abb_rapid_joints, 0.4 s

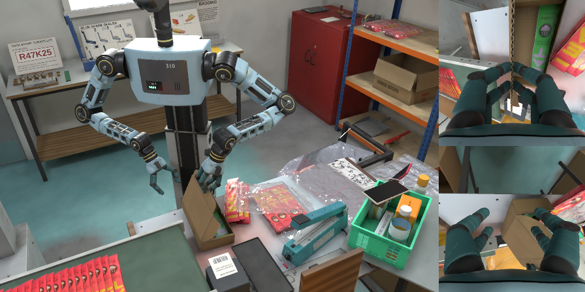R joints 1 40 -68 119 12 -48 -63, 238 3 112, 22 52 -83, -73 65 22, 71, tips 19 -43 131, 19 43 131, -19 43 131, -19 -43 132. L joints -17 54 -15 132 50 -70 -17, 333 193 205, 20 -34 -92, -50 77 -39, 0, tips 18 6 130, 19 -7 130, -19 -7 130, -19 6 130. Torso joints 802. Base. Camera 1362 506 1114, -81 -19 -56, -20 98 -5
T_ROB_R: MoveAbsJ [0.7,39.5,-68.0,119.2,11.9,-48.0,-62.9], vmax, fine, tool0;
T_ROB_R: g_MoveTo 70.7;
T_ROB_R: Set_thumb [18.6,-43.4,131.3];
T_ROB_R: Set_index [18.6,43.4,130.7];
T_ROB_R: Set_middle [-18.6,42.8,131.5];
T_ROB_R: Set_ring [-18.6,-42.7,131.7];
T_ROB_L: MoveAbsJ [-17.1,53.6,-14.9,132.3,49.9,-69.6,-17.5], vmax, fine, tool0;
T_ROB_L: g_MoveTo 0.0;
T_ROB_L: Set_thumb [18.5,5.5,130.2];
T_ROB_L: Set_index [18.6,-6.9,129.6];
T_ROB_L: Set_middle [-18.6,-6.7,129.6];
T_ROB_L: Set_ring [-18.6,5.6,130.3];
Set_torso [802.2];
Set_base [0.0,0.0,0.0];

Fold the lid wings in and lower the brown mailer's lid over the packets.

T_ROB_R: MoveAbsJ [-10.5,32.9,-69.3,120.1,-17.8,-55.4,-55.8], vmax, fine, tool0;
T_ROB_R: g_MoveTo 70.6;
T_ROB_R: Set_thumb [18.6,-43.2,131.3];
T_ROB_R: Set_ring [-18.6,-42.8,131.7];
T_ROB_L: MoveAbsJ [-7.2,50.1,-21.4,131.7,46.7,-81.7,-12.0], vmax, fine, tool0;
T_ROB_L: Set_thumb [18.5,-14.1,119.1];
T_ROB_L: Set_index [18.6,27.8,101.8];
T_ROB_L: Set_middle [-18.6,28.2,100.7];
T_ROB_L: Set_ring [-18.6,-24.9,109.1];
